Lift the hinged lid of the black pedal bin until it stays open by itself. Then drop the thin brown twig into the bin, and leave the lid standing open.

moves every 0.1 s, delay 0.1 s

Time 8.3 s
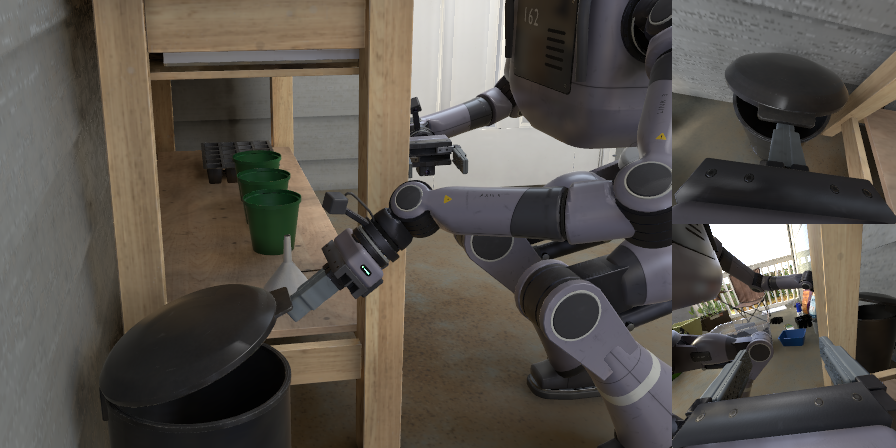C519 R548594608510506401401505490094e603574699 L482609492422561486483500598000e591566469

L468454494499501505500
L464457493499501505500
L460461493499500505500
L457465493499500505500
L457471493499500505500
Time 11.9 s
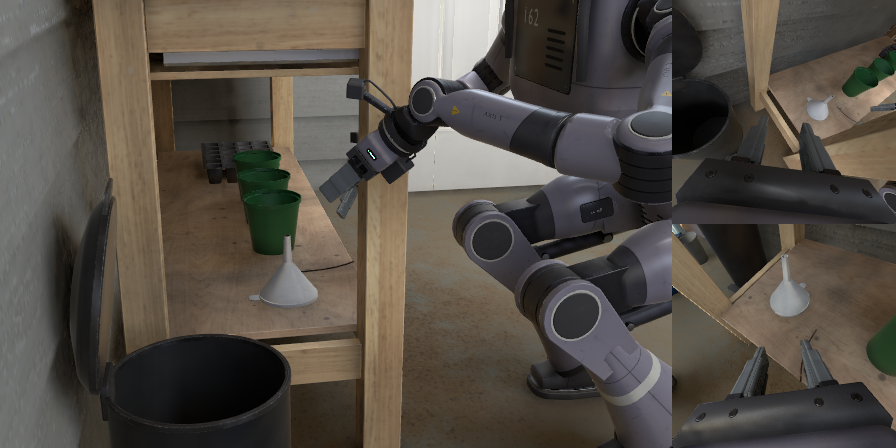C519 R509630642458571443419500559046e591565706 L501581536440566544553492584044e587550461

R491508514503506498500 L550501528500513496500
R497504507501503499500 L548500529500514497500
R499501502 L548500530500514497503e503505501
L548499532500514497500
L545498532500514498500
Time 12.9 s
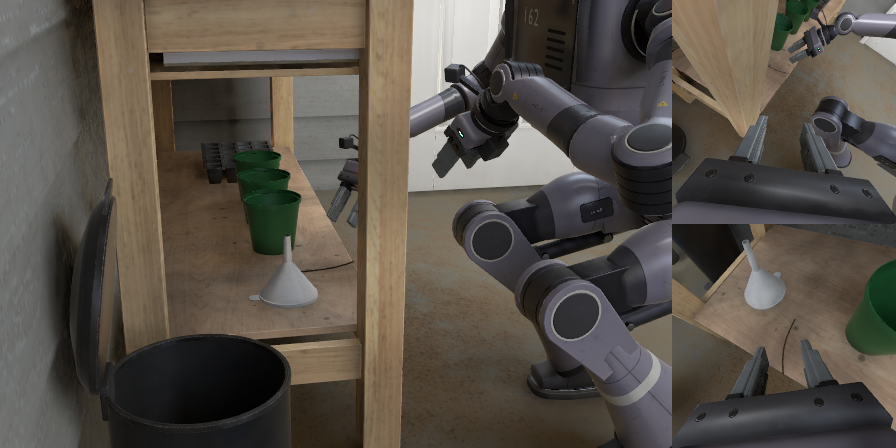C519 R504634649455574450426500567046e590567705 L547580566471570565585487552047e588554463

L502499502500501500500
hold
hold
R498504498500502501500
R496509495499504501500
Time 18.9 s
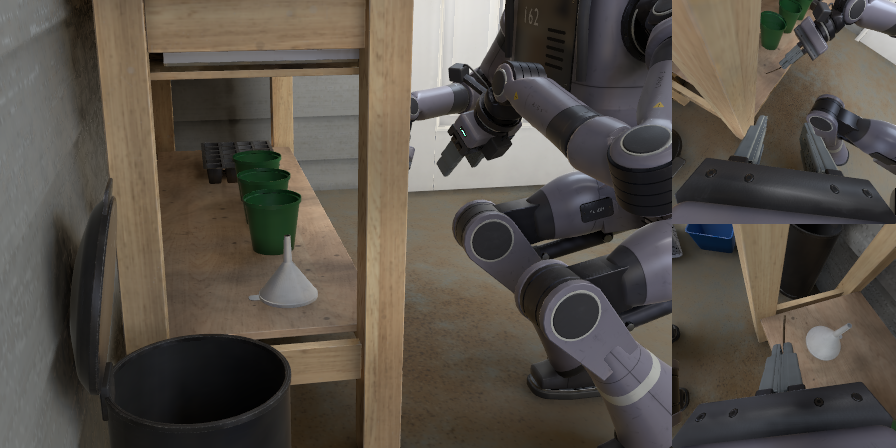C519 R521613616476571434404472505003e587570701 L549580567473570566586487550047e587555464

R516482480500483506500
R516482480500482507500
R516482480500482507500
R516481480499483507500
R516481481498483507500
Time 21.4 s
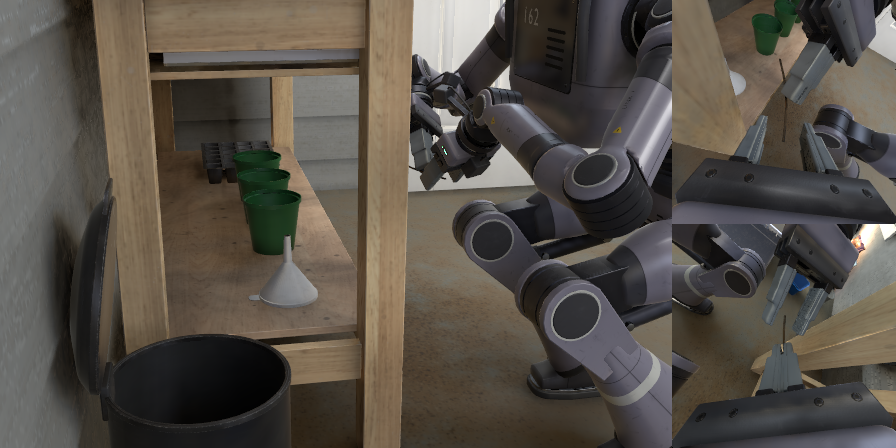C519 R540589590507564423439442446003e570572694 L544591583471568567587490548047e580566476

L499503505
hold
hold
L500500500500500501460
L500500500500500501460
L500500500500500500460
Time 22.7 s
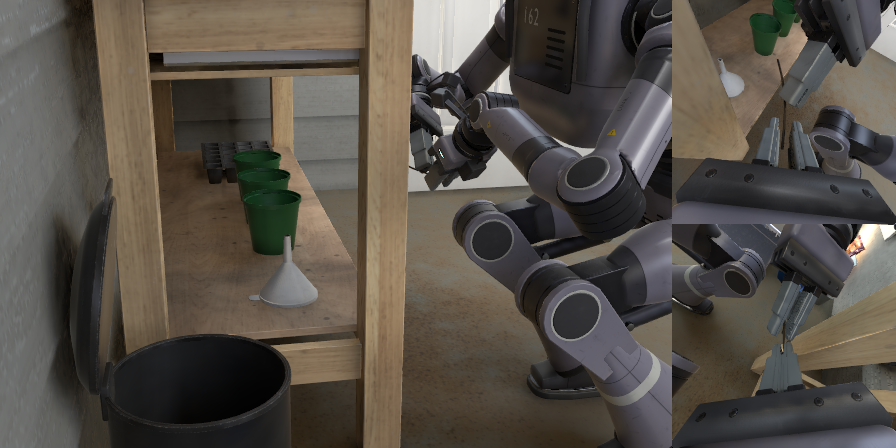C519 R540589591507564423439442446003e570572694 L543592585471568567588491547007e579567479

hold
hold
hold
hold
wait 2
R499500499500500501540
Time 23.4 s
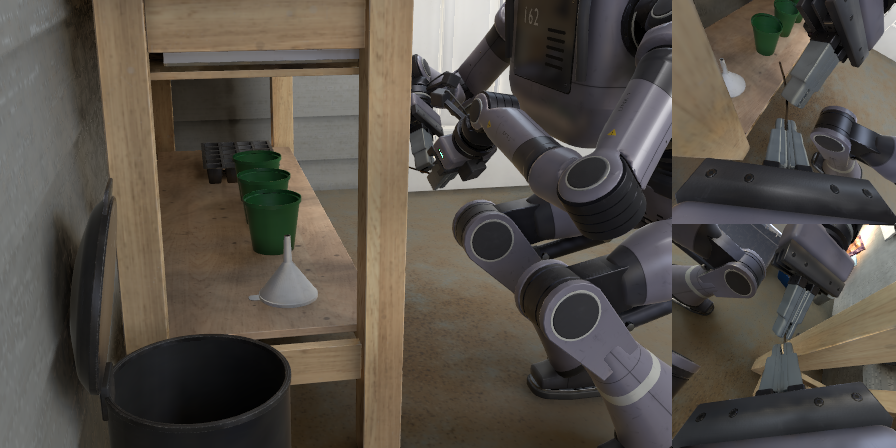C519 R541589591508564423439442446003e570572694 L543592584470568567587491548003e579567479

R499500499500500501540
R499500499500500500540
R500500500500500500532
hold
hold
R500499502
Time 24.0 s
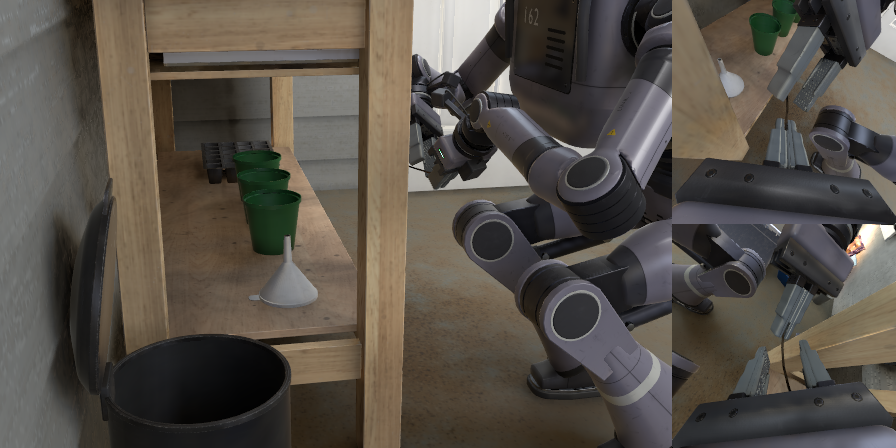C519 R540589590507564423439442446045e570572694 L543592585471568568588491547003e579567479

R500495506
R499489514
R498483524
R497482531 L502499497500500499500
R496484535 L505498493499500497500
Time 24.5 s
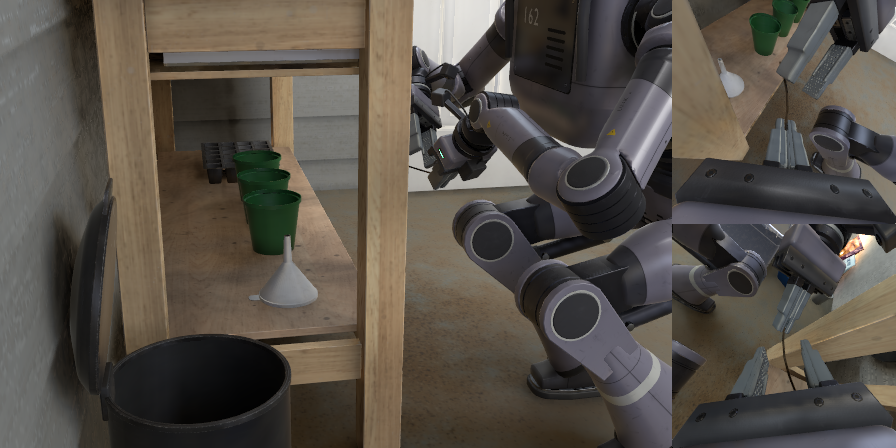C519 R540584597507564423439442446046e572567699 L543592585471568568588491547003e579567479

R496488531 L510496484497501494500
R497493520 L517494474495502491500
R499496510500499500500 L522495463494500489500
R500499504 L525497455492498487500
R500500501 L523501449491495486500
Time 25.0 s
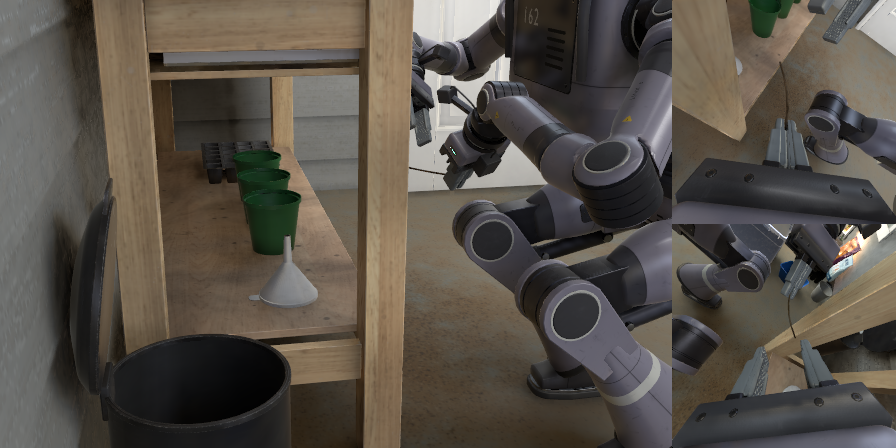C519 R538578610507564423439442446046e577556709 L550590573480575563586483548003e582560470

L519505446491491487500
L512509446493488489500
L504513447494485491500
L493516451496483493500
L481518456498482496500
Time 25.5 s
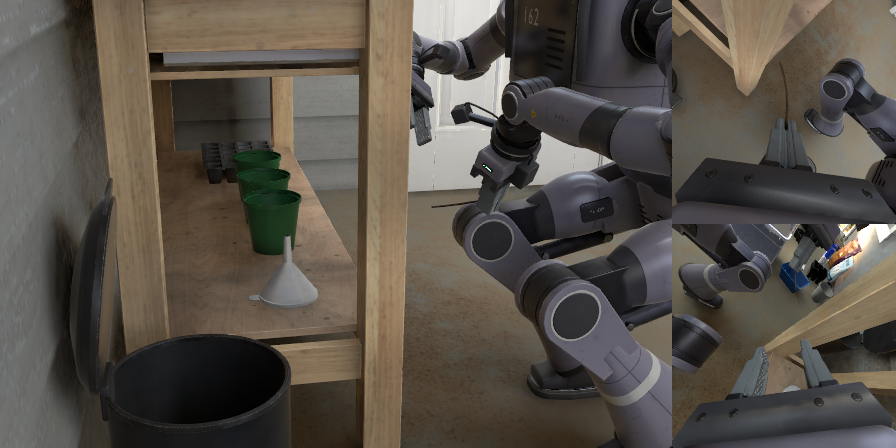C519 R538578610507564423439442446046e577555709 L558593545487586550571473565003e600545454

L470519463500482499500
L460519469501482502500
L453518474501482504500
L449517478502483506500
L447516481502484507500
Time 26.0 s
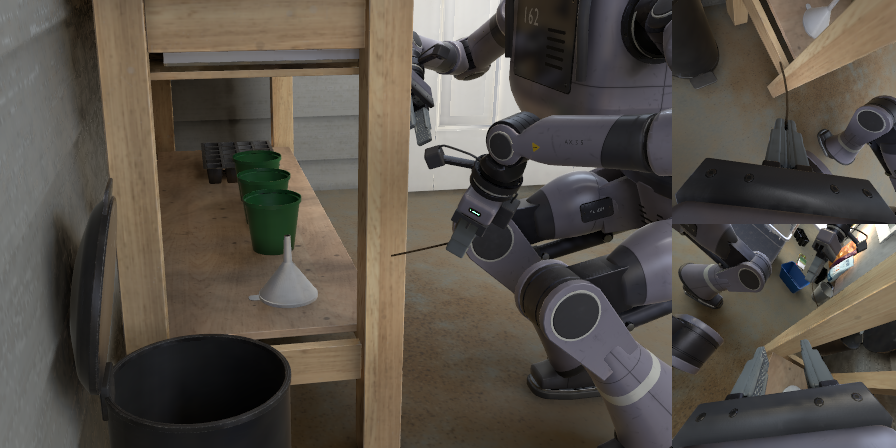C519 R538578610507564423439442446046e577555709 L541603526473586544545471584003e607543452

L445516482501484508500
L446515483500485508500
L446514482500486508500
L446514480499487508500
L447514478498487507500
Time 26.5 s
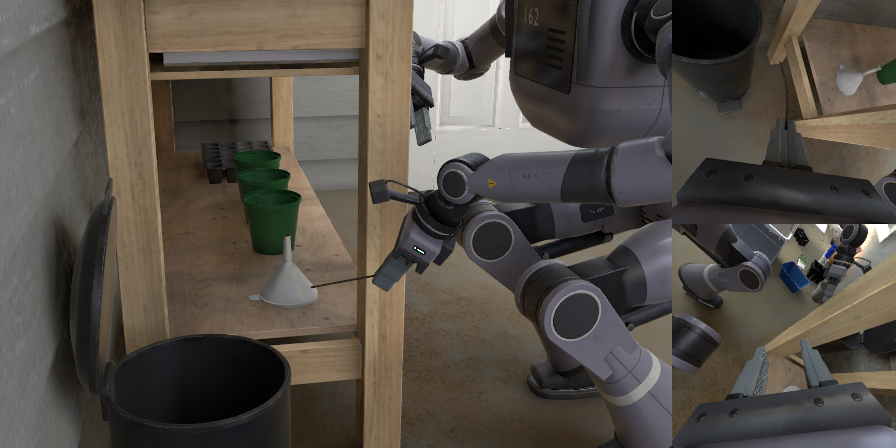C519 R538578610507564423439442446046e577555709 L512612515451580535523474594003e598551457

L448513476498487506500
L449512475498487506500
L450512473497487505500
L450512471496487505500
L454511472496487505500
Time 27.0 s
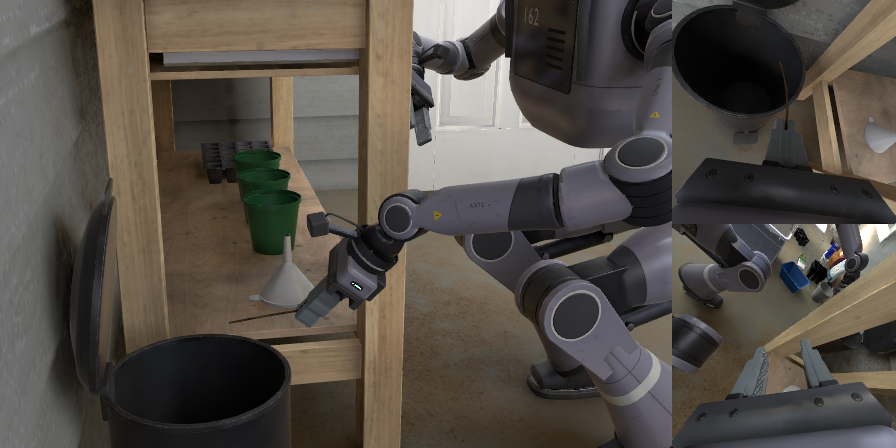C519 R538578610507564423439442446046e577555709 L485619502437575518503479598003e585559467

L459509475496487504500
L468507481496489503500
L478504489497493503500
L488501494498496502500
hold
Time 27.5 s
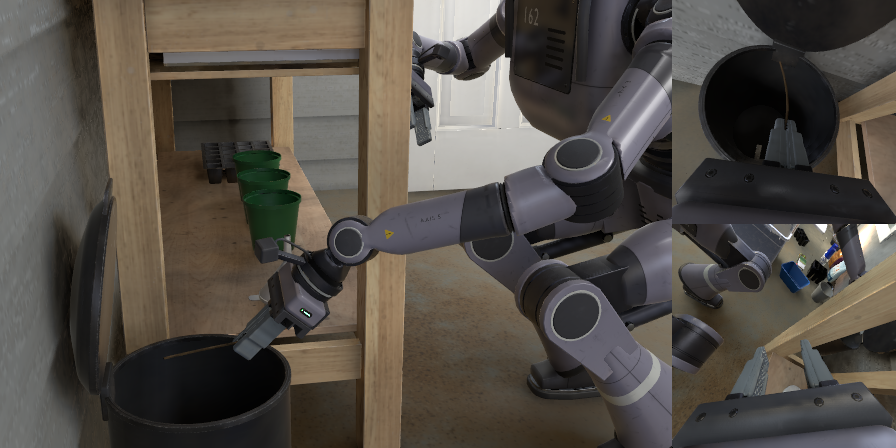C519 R538578610507564423439442446046e577555709 L466624490430571500484484598003e573562480

hold
L500501501
hold
hold
hold
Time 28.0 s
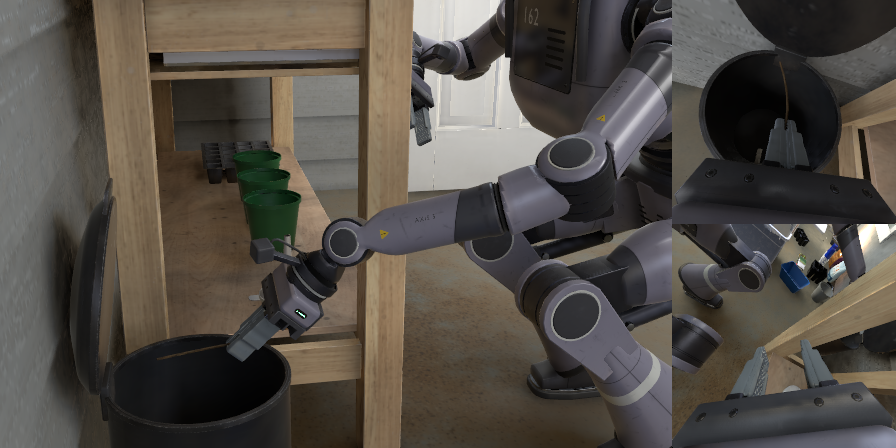C519 R538578610507564423439442446046e577555709 L465624489430571499483485597003e572562481

L500500500500500500540
L500500500500500500540
L500500500500500500540
L500500500500500500540
L500500500500500500540
L500500500500500500513
hold
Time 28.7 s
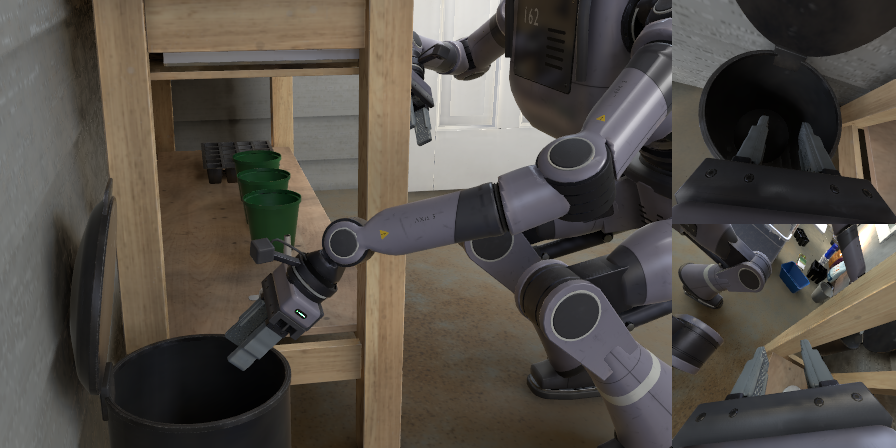C519 R538578610507564423439442446046e577555709 L465624489430571499483485597043e572562481

hold
L500499500500500500503
L503496501
L508492501500500500511
L515487503
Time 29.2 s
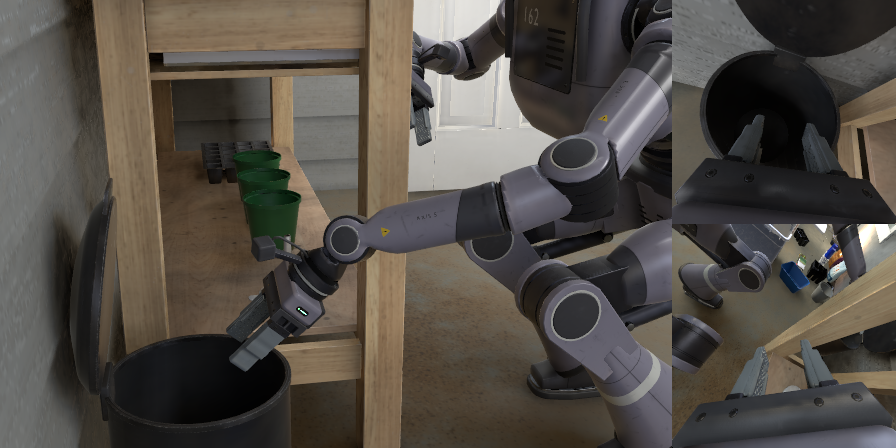C519 R538578610507564423439442446046e577555709 L466623490430571499483485597065e572562480

L522481504500500499519
L528474506500501499500
L532470507500501499507
L531472506500501499500
L525477505
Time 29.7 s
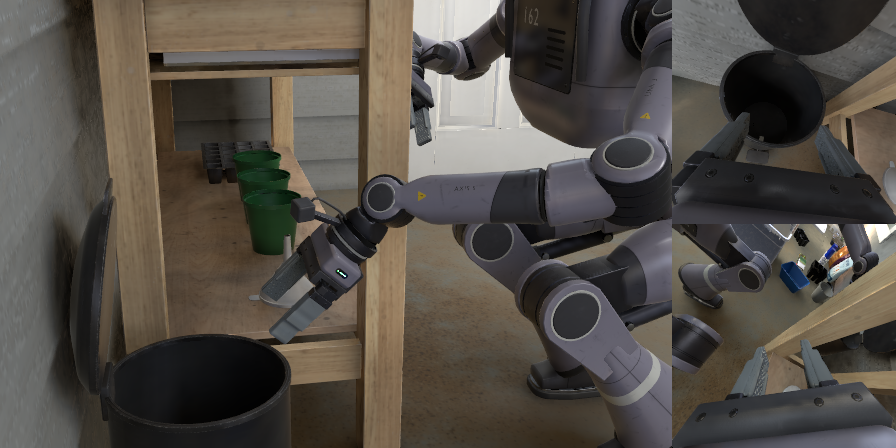C519 R538578610507564423439442446046e577555709 L480611492430572499484486598092e584559469

L517484504
L511490503
hold
L501499500
hold
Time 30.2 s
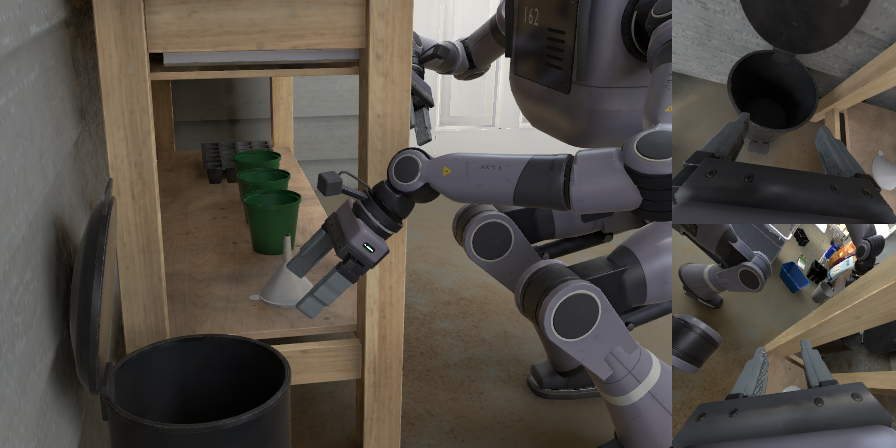C519 R538578610507564423439442446046e577555709 L486604494431572499484485598092e590556463

hold
hold
hold
hold
hold
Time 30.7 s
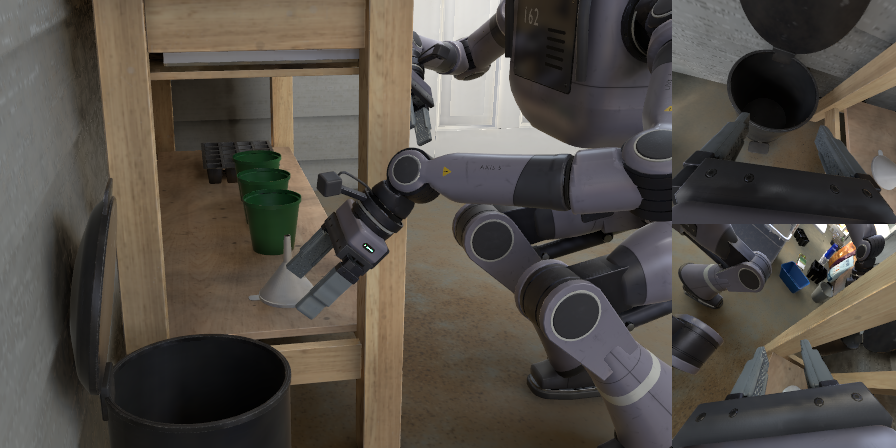C519 R538578610507564423439442446046e577555709 L486604494431572499484485598092e590556463

hold
hold
hold
hold
hold
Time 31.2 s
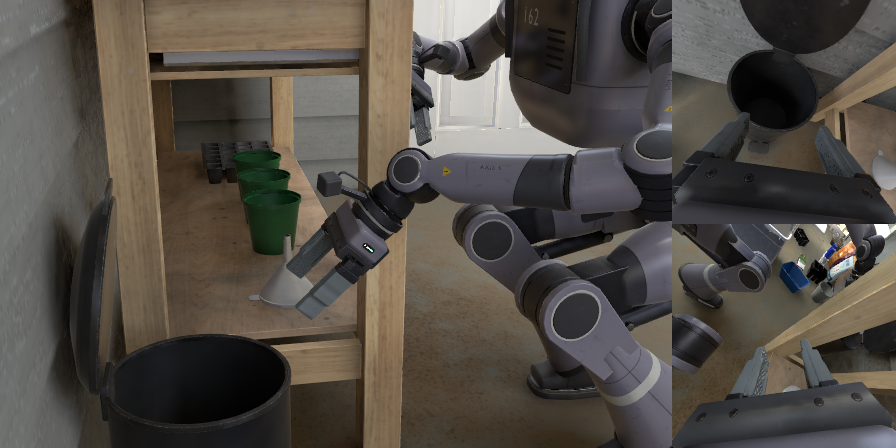C519 R538578610507564423439442446046e577555709 L486604494431572499484485598092e590556463

done
